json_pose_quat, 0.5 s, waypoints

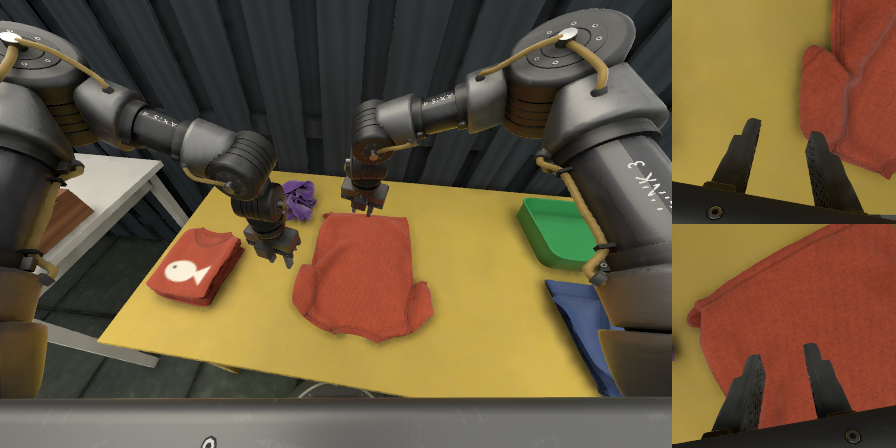R 581 -77 944, 25 -4 -97, -35 -94 -5, 33. L 423 138 926, 0 0 -100, -35 -94 0, 38. Base. Camera 128 0 1417, 65 0 -76, 0 -100 0
{"right": {"position": [0.581, -0.077, 0.944], "rotation": [0.003, -0.975, 0.179, -0.129], "gripper": 0.033}, "left": {"position": [0.423, 0.138, 0.926], "rotation": [0.000, -0.984, 0.178, 0.000], "gripper": 0.038}, "base": [0.000, 0.000, 0.000]}

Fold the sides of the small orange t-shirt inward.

{"right": {"position": [0.642, 0.038, 0.855], "rotation": [-0.011, -0.982, 0.070, -0.174]}, "left": {"position": [0.399, 0.104, 0.868], "rotation": [0.001, -0.997, 0.072, -0.001]}}
